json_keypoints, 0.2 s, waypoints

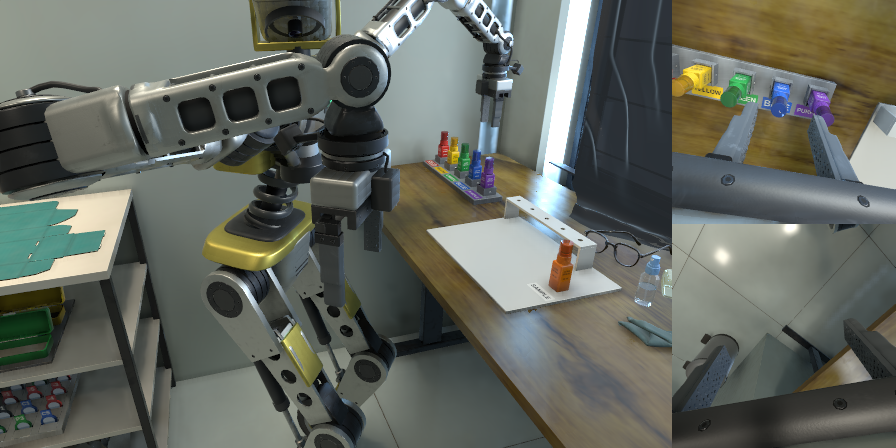R 282 -370 287, 0 0 -100, 0 100 0, 110. L 313 629 207, 0 1 -100, 59 -81 -1, 50. Base. Camera 451 -810 569, -36 82 -44, 92 38 -3
{"right": {"points": [281.6, -370.2, 407.3, 281.7, -435.3, 287.3, 281.7, -305.3, 287.3]}, "left": {"points": [313.6, 628.8, 326.8, 334.0, 601.3, 206.6, 292.6, 657.5, 207.0]}, "base": [0.0, 0.0, 0.000]}

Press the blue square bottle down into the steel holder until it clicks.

{"done": true}
